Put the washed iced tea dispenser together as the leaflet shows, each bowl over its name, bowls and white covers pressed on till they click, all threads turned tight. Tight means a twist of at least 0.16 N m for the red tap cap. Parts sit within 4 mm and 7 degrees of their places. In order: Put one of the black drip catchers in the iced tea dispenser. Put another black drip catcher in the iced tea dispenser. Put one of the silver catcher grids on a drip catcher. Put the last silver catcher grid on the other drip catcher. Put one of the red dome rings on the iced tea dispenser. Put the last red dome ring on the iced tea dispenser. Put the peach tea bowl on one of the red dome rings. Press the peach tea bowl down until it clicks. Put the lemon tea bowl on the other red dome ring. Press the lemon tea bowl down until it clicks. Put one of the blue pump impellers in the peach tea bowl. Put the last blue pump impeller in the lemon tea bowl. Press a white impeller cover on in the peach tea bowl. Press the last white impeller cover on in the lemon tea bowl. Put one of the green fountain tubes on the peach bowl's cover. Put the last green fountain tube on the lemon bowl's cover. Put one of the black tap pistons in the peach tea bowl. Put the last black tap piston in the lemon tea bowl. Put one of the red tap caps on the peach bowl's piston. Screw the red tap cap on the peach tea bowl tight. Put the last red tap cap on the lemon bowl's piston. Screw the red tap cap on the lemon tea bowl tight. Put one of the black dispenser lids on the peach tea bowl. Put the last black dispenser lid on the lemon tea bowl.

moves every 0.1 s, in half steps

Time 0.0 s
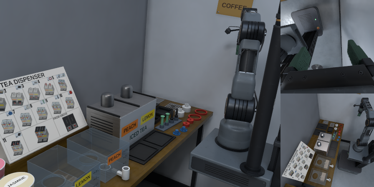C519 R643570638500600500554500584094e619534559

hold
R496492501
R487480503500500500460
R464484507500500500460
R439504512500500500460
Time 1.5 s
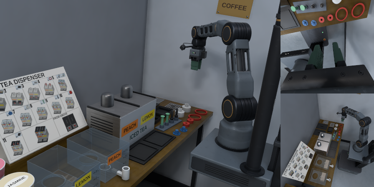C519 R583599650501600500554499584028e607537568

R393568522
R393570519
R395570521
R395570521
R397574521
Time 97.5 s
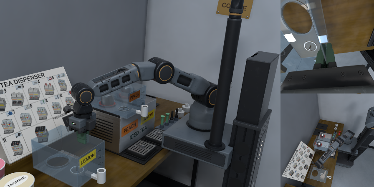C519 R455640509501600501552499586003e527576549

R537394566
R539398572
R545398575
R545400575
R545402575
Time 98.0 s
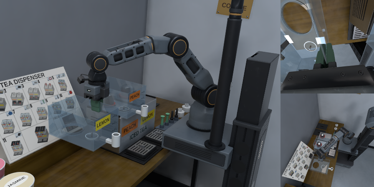C519 R467612529500600501552499586003e541552562

R543402576498502501500
R545400575
R545400575
R543402576
R544404578
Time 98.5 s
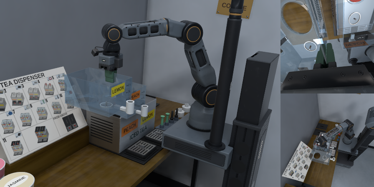C519 R479587549500600501552499585003e557539573

R545408582498502501500
R548416588
R548428595
R552440603
R554458608498502501500
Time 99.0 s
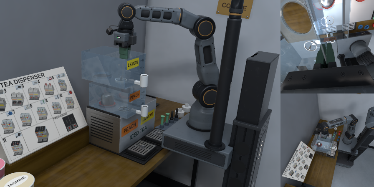C519 R492569573500600501553499585003e572533582

R555474613
R554488617
R552498618
R552504618
R551506617
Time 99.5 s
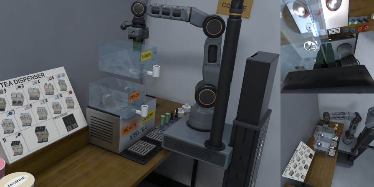C519 R506568604500600501553499585003e586532585

R548508616498502501500
R544514609
R537532591
R528554571
R517578546
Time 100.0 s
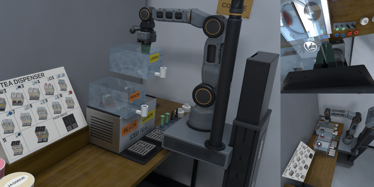C519 R515578627500600501554499584003e588532584

R510590528
R506578513
R501554504
R500524500
hold
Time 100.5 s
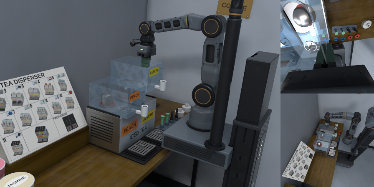C519 R516593630501600501554499584003e587532585

hold
R502510499
R502522499496500501500
R502524499
R502518499
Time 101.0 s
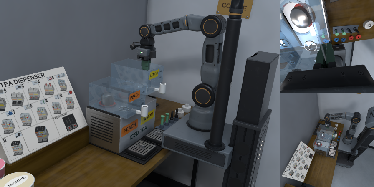C519 R516597630500600500554499584003e586532586

R500520497
R499528498
R500536500
R502540499
R502542499
